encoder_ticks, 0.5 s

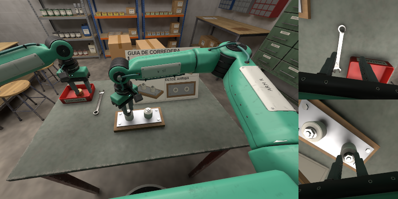R joints 100 14 -94 104 -81 86 -136, 483 44 87, 0 0 -100, -71 70 0, 27. L joints 99 48 -89 99 96 -95 51, 601 260 131, 1 0 -100, 1 100 0, 52. Torso joints 557. Base. Camera 137 -9 491, 70 -10 -70, -13 -99 0
3181,2207,976,3236,1121,3022,502,27,3172,2595,1030,3174,3144,962,2626,52,557,0,0,2048

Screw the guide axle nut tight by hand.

3185,2208,972,3238,1120,3019,584,0,3172,2594,1030,3174,3144,962,2627,52,557,0,0,2048
